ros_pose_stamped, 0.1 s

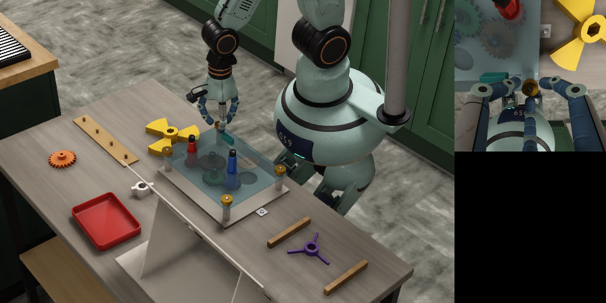R 255 -60 74, -1 0 -100, -51 -86 0, 34, tips 0 -25 147, 21 13 147, -21 12 147. Base. Camera 1171 1030 1115, -51 -59 -63, -77 64 2
pose: {position: {x: 0.2552, y: -0.0601, z: 0.0738}, orientation: {x: 0.964, y: -0.265, z: -0.004, w: 0.001}}
gripper: {position: 0.0337}
thumb: {thumb_x: 0.0000, thumb_y: -0.0253, thumb_z: 0.1471}
index: {index_x: 0.0212, index_y: 0.0125, index_z: 0.1467}
middle: {middle_x: -0.0214, middle_y: 0.0121, middle_z: 0.1468}
base: {forward: 0.0000, left: 0.0000, turn_left: 0.000}

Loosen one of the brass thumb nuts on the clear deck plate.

pose: {position: {x: 0.2551, y: -0.0602, z: 0.0739}, orientation: {x: 0.867, y: -0.498, z: -0.004, w: 0.000}}
index: {index_x: 0.0214, index_y: 0.0127, index_z: 0.1468}
middle: {middle_x: -0.0213, middle_y: 0.0121, middle_z: 0.1469}
base: {forward: -0.0001, left: -0.0001, turn_left: 0.000}
